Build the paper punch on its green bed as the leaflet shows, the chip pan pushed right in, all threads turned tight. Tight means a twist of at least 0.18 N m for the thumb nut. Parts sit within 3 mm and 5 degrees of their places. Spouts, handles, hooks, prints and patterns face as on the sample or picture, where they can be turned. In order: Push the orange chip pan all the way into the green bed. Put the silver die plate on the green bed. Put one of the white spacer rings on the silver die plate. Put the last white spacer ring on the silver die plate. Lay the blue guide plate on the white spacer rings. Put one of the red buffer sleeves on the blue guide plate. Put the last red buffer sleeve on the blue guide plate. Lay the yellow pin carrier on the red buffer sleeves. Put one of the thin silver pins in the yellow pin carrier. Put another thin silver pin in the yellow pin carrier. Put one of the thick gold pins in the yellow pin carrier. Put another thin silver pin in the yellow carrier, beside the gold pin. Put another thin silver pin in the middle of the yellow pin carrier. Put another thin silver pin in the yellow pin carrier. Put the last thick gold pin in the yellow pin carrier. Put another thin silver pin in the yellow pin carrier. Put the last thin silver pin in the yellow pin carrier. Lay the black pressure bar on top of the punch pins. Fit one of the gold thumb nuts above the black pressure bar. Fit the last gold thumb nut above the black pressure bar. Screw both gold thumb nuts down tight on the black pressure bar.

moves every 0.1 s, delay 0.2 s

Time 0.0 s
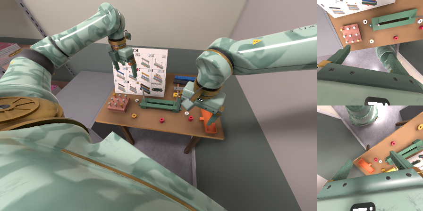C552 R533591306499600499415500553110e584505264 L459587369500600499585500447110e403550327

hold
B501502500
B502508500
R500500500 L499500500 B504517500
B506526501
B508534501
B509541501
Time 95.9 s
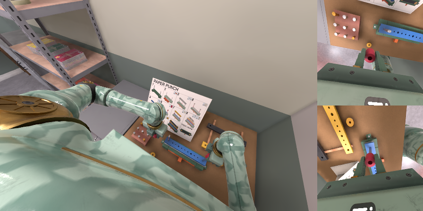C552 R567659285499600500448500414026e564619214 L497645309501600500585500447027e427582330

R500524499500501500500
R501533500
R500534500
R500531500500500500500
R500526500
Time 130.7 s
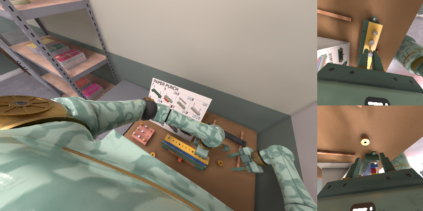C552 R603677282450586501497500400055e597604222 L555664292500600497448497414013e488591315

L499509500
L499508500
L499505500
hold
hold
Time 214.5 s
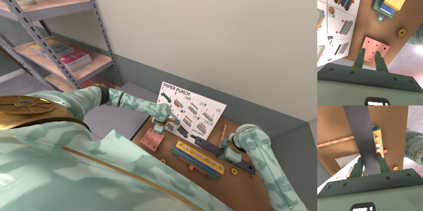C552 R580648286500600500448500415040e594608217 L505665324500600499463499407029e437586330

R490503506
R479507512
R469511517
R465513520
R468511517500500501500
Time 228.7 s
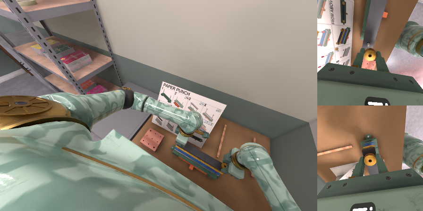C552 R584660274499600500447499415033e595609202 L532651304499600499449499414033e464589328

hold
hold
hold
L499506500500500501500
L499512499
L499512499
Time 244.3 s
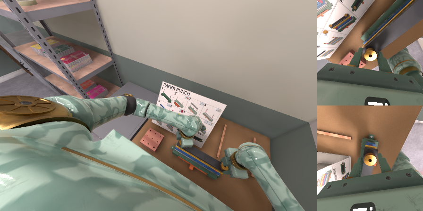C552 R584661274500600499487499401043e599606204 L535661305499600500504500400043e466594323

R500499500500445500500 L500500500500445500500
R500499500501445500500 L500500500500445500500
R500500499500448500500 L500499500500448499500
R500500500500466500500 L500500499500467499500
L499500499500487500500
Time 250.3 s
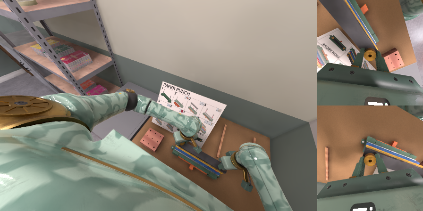C552 R584661274499600499400499506031e588612203 L534661304499600500400499490033e468590326

R498499500500549500513 L501500502501549499511e500499501
R498499500500511500500 L501500502501511499500
R499499500500471500500 L500500500500470500500
R500500500500449500500 L500499500500449500500
R501500499500445500500 L501499499500445500500
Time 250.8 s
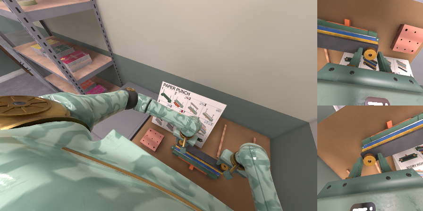C552 R583661274499600500421499562044e579616203 L535662305500600500412500548044e468589327

R501500499500444500500e519491499 L500500500500444500500
R500499500500444500500 L500500500500444500500
R499500500500445500500 L499500500500445500500
R500500500500446501500 L499500500500445500500
R500500500500444501500e514492501 L500499500500444500500
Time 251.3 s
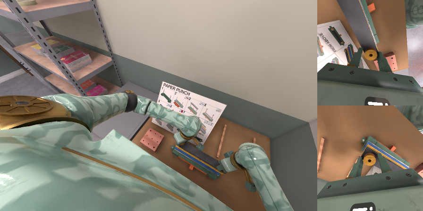C552 R583661274500600499406500467044e590612203 L535662305499600500412500452044e467591326

R500499500500444500500 L500499500500444500500
R500499500500445500500 L500500499500444500500
R500500500500445500500 L500500500500445500500
R500500500500445500500e509494501 L500500500500445500500
R500499499500445500500 L500500500500445500500
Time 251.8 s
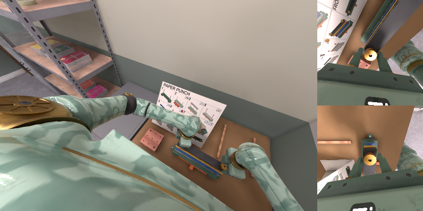C552 R584661274500600499477499403044e598607204 L535661305499600500494500400044e466593324

R500499499500445501500 L499500499500446500500
R500500500500444501500 L499499499500444500500
R500500500500445500500e507494502 L500499499500444500500
R499499500500448500500 L500500500500448499500
R499499500500467500500 L499500500500468500500
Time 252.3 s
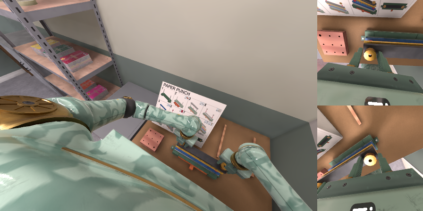C552 R584661274500600499570500429044e604603205 L534661305499600499581500442044e465596322

L499500500500487500500
hold
hold
R500500500500522500482 L500500500500523500483
R500500500500545500500e492506497 L500500500500545500500
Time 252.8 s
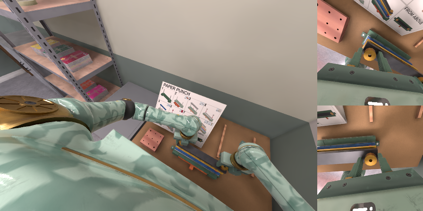C552 R583661274500600500592500461044e605601205 L535661305500600499598500478044e464598320

R499500500501555501500 L500499500500555500500
R498500500501556500500 L500499499500556500500
R498500500500556500500 L499499500500556500500
R498500500500556500500e489509498 L499499500500556500495
R498500500500555500500 L499499500500555500500
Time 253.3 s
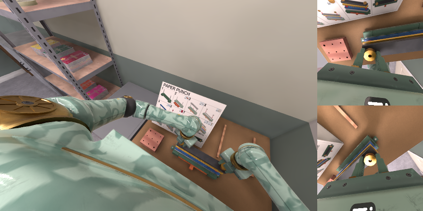C552 R584661274500600500545500411033e602604204 L535662305499600500559500420031e465596322

R498500500500555500500 L499499500500555500500
R498500500500555500500e487509498 L499499501500555500500
R498500500500555500500 L499499501500555500500
R498500500500556500500 L499499502501556500500
R498500500500555500500e483510498 L499499502501555500500
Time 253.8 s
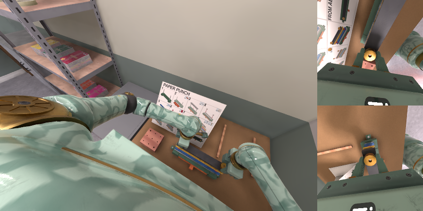C552 R584661274500600499440499420033e597608203 L534662304499600499454499411031e466593324

R498500500500556500500 L500499502501556500500
R498500500500556500500 L500499502501556500500
R498500500501555500500 L500499502501555500500
R498500500500555500500e476510500 L501499503501555500500
R498500500500556500500 L501499503501556499500e500498502
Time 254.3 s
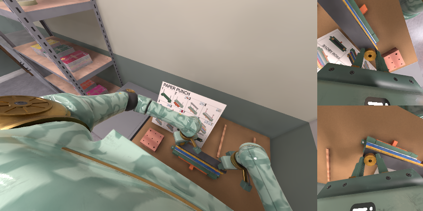C552 R584661274499600499400499508033e589612203 L534662304499600500400499491031e468590326

R498500500500548500511 L501499503500548499512
R498500500500510500500 L501499502500510499500
R498500500500469500500 L501500500500469500500
R500499500500448500500 L500500499501448500500
R501499500500444500500 L500500499500444500500
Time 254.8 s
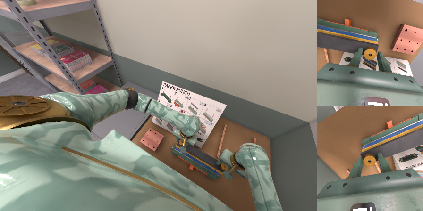C552 R583661274499600500421500562044e579616203 L534661305500600500412500547043e468588327

R501500500500443501500 L500500500500443500500
R500500500500443501500e518490500 L499500500500443500500
R500499500500444500500 L500499500500444500500
R499499499500444500500 L499500500500443500500
R500500499500443500500 L500500500500443500500
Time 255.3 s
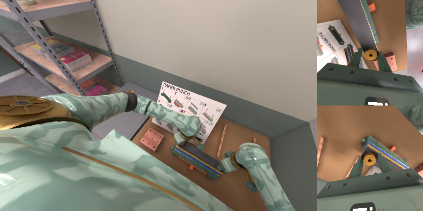C552 R583661274499600499406499465044e591611203 L534662305500600500413500450043e467591326

R500500500500443501500e512493501 L500500499500443500500
R500499500500444501500 L500499499500444500500
R500499500500443500500 L500499500500443500500
R500500500501443500500 L500500500500443500500
R500500500500444500500e509493501 L499500500500444500500
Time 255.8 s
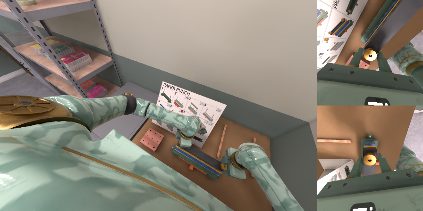C552 R583661274499600499481499402044e598607204 L535661305499600500498500400043e466593324

R500499500500444500500 L500500499500444500500
R500499500500444500500 L500500499500443500500e496509492
R500500500500443501500 L500500500500443500500
R500500500500451501483 L500499500500451500483
R500500499500489500500e500500499 L500499500500489500500
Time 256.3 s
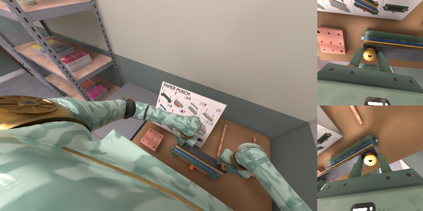C552 R583661274500600500567500426044e604602205 L535662304499600500579500438043e465597321

R500499500500531500500 L500500499500531499500
R499499500500552500500 L500500499500553499500
R499499500500557500500e490508497 L500500499500557500500
R499500500500557500493 L499500499500557500500
R499500500500557500504 L499500500500557500500
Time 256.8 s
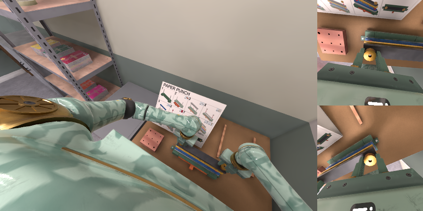C552 R584661274499600499559500419033e604602205 L535662305499600500571500430033e465597321

R498500500500557500500 L499500500500556500500
R498500500500557500500e487510497 L499500500500557500500
R498500500500556500500 L499500501500556500500
R498500500500556500500 L499500501500556500500
R498500500500556500500 L499500502500556500500
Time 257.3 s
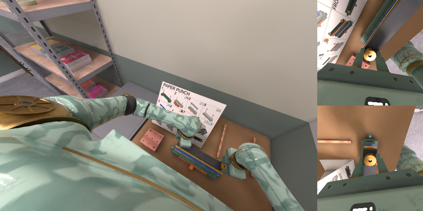C552 R584661274499600500460499408033e598606204 L535662304499600500476500403033e466594324

R498500500500556500500e483510498 L499500502501556500500
R498500500500557500500 L499500502501557500500
R498500500500556500500 L500500503501556500500
R498500500500556500500 L500500503501556500500
R498500500500557500500e476511501 L501500503501557500500
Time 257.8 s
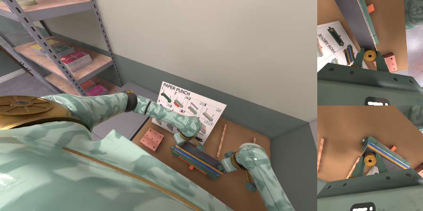C552 R584661274499600500401499486033e591611203 L534662304500600500405499470033e467591326

R498500500499557500500 L501500503501557500500
R498500500499549500511 L501500503501549499511
R498500500500511500500 L502500503501511499500
R498499500500470500500 L501500502500470500500
R500499500500449500500 L500499499500449500500
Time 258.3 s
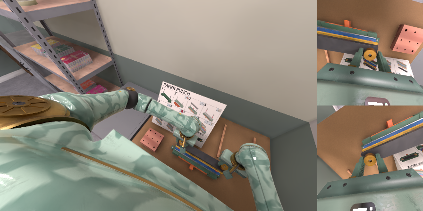C552 R584661274499600500429499571044e580616203 L534662305500600500418500557044e468588328

R501500500500445500500 L500499499500445500500
R500500499500445500500e519491500 L500500499500445500500
R500499499500444500500 L499500500500444500500
R500499500500444501500 L500500500500444500500
R501500500500445500500 L500500500500444500500
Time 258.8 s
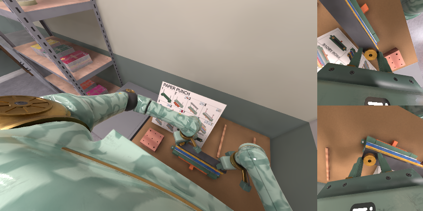C552 R583661274500600500401499487044e589612202 L534662305500600500404500471044e467590326

R500500500500444500500e512492502 L500500500500444500500
R500499500500445500500 L500499500500445500500
R500499500500445500500 L499499499500445500500e497508494
R500500500500444500500 L499500499500444500500
R499500500500445500500 L500500500500445500500
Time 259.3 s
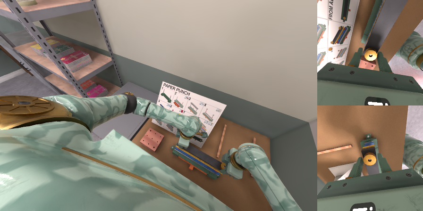C552 R583661274500600500458499409044e597607203 L535662305499600500474500403044e467593324

R500499500500445500500e508493502 L500500500500445500500
R500499499500444500500 L500500500500444500500
R500500499500444500500 L500500500500444500500
R500500500500445500500 L500499500500445500500
R500499501500449501500e506495502 L500499499500449499500
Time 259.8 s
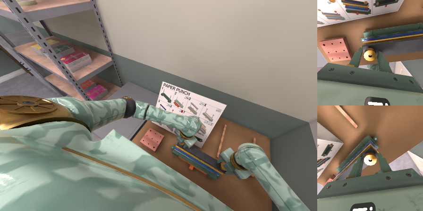C552 R583661274500600500546500411044e603603204 L535662305499600500560500420044e465596321

R500500500500467500500 L499500499500467499500
R500500500500487500500 L499500500
hold
hold
R500500499500523500483 L500500500500523500483
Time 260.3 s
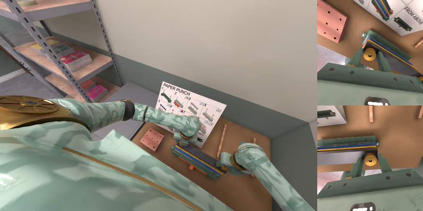C552 R584662274500600500592500462044e606601205 L535662305500600500598500478044e464598320

R499500499500545500500 L500500500500545500500
R499499500500555500500 L500499500500555500500
R498499500500555500500e490508497 L500499500500555500500
R498499500500556500495 L500499500500556500500
R498499500500555500500 L500499500501555500493
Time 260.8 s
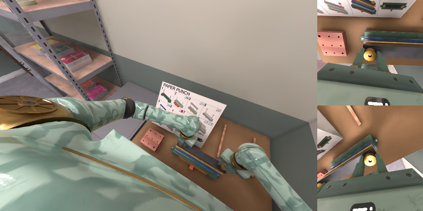C552 R584662274500600499553500416031e604602205 L534662305500600499567500425033e465597321

R498499500500556500500 L500499500501555500500
R498499500500556500500e487510497 L499499501501555500500
R498499500500555500500 L499499501501555500500
R498499500500555500500 L499499501501555500500
R498499500500556500500 L500499501501556500500
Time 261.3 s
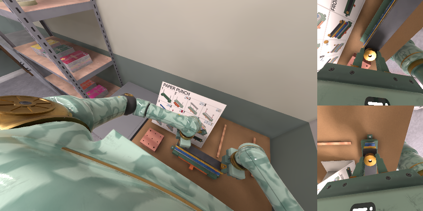C552 R584662274500600499457499410031e598606203 L534662304499600499473499404033e466594324

R498499500500555500500e484510498 L500499502501556500500
R498499500500555500500 L500499502501556500500
R498499500500556500500 L500499502501556499500
R498499500500556500500 L500499502501556499500
R498499500500556500500e477510500 L501499502501556499500
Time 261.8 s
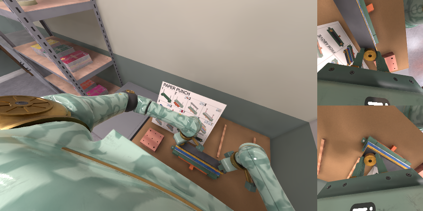C552 R584661274499600499401499488031e591611203 L534662304499600500404499471033e468591326

R498499500500555500500 L501499502501555499500
R498499500500548500513 L501499502501548499510
R498499500500511500500 L501499502500511499500
R500500500500472500500 L502499502500472499500
R501500500500463500500 L501500500500463500500
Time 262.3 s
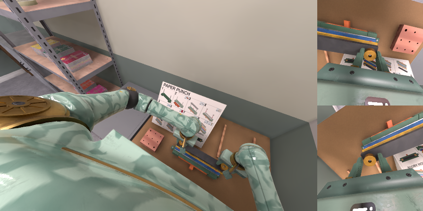C552 R583662274499600499429500571044e581616203 L534662305500600500418499558043e469588328

R501500500500473500500 L500500499501473500500
R500500500500480500500 L499500499500479500500
R499499500500481500500 L499500500500481500500
R499499500500481500500 L500500500500482500500
R500500499500479500500 L500499500500479500500e498505497
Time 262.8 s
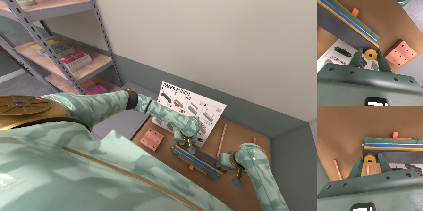C552 R583662274499600499403500526044e586613203 L535662305500600500400500509043e468589327

R500500499500467501500 L500499500500466500500
R500499500500453501500e513493500 L500500500500453500500
R501499500500445500500 L500500499500445500500
R500500500500444500500 L499500499500444500500
R500500500500444500500 L500499500500444500500
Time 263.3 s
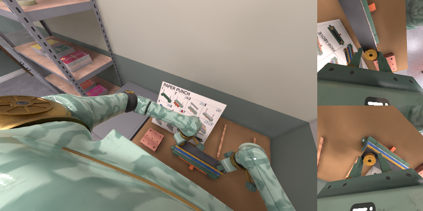C552 R583662274499600499406499465044e592611203 L535662305499600500414499450043e467591326

R500500500500444500500e512492501 L500500500500444500500
R500499500500444501500 L500500500500444500500
R500499500500443501500 L500499500500443500500
R500500500500444500500e510493501 L499500499500443500500
R500500500500443500500 L500500499500443500500
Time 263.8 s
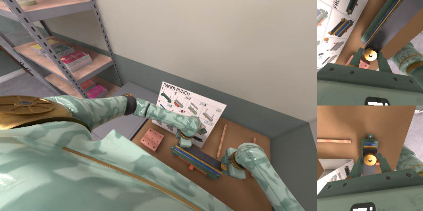C552 R584662274499600499481499402044e599606204 L535662305499600500498500400043e466594323

R499499500500443500500 L500500499500444500500
R500499499500444500500e508494501 L500499500500444500500
R500500500500443501500 L499500500500443500500
R500500500500450501482 L500500500500450500483
R500499500500489500500 L499500500500488500500
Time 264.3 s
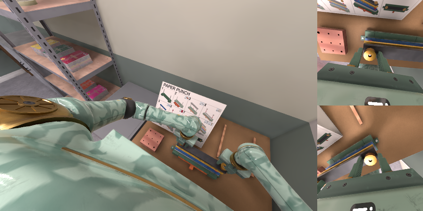C552 R583662274500600499574500433044e604602205 L535662305499600499584500446043e465597321

R499499500501531500500 L500499500500531500500
R499499500501552500500e490508496 L500499500500553499500
R500500500500496500500 L499500500500495500500
L499500499
R500500500
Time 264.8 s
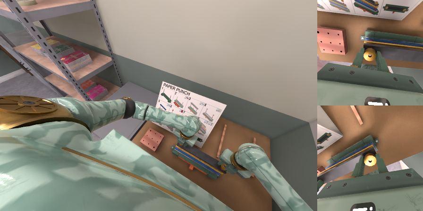C552 R584662274500600500566500425033e604602205 L534662305500600499577500436034e465597321

hold
hold
L500500499500501500490
L500499499500503500500
L500499499500510500500
L500499499501517500500
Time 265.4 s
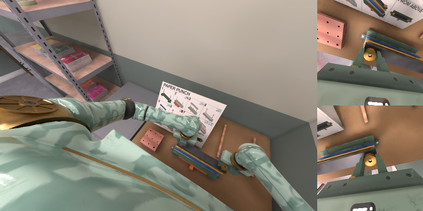C552 R584662274500600500583500444031e605601205 L534662305499600499591500459033e465598320

L500499499501521500500
L500499499500522500500
L500499500500523500500
L500499500500523500500
L500499500500523500500
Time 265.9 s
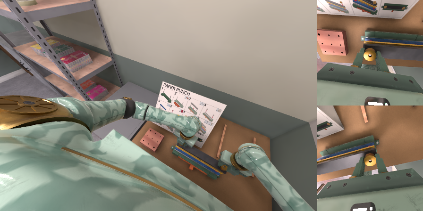C552 R584662274500600500583500443031e605601205 L534662304499600500574500433033e465597321

L500499500500521500500
L500500500500516500500
L500500500500510500500
L499500500500508500500
R500500500500500500500 L500500500500499500490
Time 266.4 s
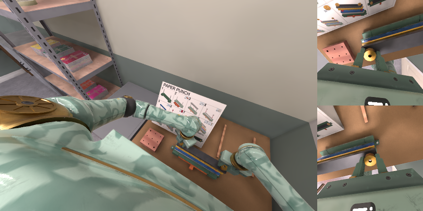C552 R584662274500600500583500443031e605601205 L535662305500600500548500412031e465595322

hold
L499500500500498500500
hold
hold
R500499500500506500500
R500499500500514500500
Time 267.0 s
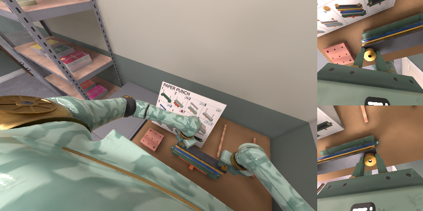C552 R584662274499600500583500444031e605601205 L535662305500600500547500412031e466595322

R500499500500529500500
R500499500500541500500
R499500500500489500500
R499500500
hold
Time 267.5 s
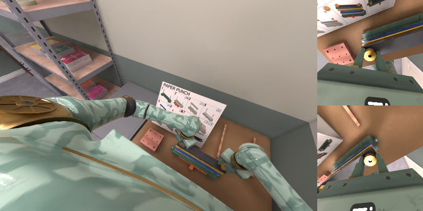C552 R584662274499600500556500417034e604602205 L535662305500600500547500412031e465595322

hold
R499500499500500500504
R499500500500500500490
R499500500500501500500
R499500500500505500500
R499500500500513500500e496504499
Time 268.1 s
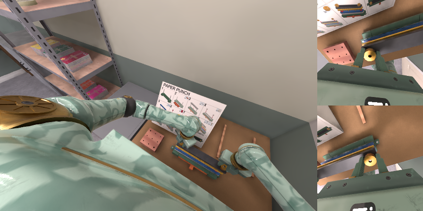C552 R584662274499600500577500436033e605601205 L535662305500600500547500412031e465595322

R499500500500519500500
R499500500500522500500
R499500500500520500500
R499500500500514500500
R499500500500510500500
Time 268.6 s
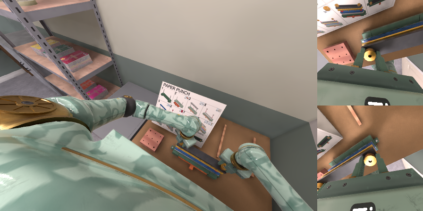C552 R584662274499600500560500420033e604602205 L535662305500600500547500412031e465595322

R499500500500499500500
hold
hold
hold
hold
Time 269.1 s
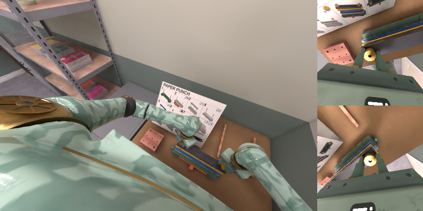C552 R584662274500600500551500414033e604602205 L535662305500600500547500412031e465595322

R500499500500501500500 L499500500500502500500
R500499500500503500500 L499500500500504500500
R499499500500505500500 L499500500500505500500
R499499500500505500500 L499500500500507500500
hold
R499499500500502500500
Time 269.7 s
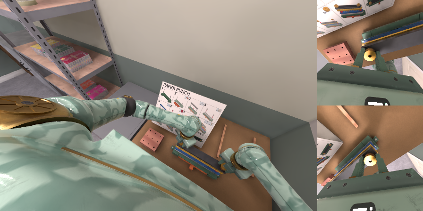C552 R584662274500600500548500412033e604602205 L535662305500600499545500411031e465595322

hold
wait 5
R499499500500502500520 L499500500500503500522
hold
hold
hold
